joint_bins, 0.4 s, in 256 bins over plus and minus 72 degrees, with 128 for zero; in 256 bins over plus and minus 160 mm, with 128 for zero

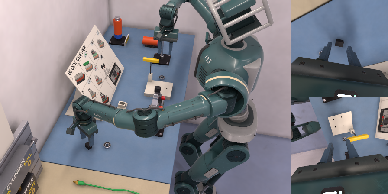R joints 114 49 -91 128 -67 94 -10, 320 -160 241, 0 0 -100, 100 -1 0, 38. L joints 90 38 -106 64 97 -76 80, 580 296 51, 0 0 -100, 82 -57 0, 46. Torso joints 409. Base. Camera 174 1174 1161, 13 -73 -67, -98 -19 2

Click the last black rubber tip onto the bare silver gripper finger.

128 128 128 128 128 128 128 89 124 127 128 125 127 132 127 78 128 128 128 128
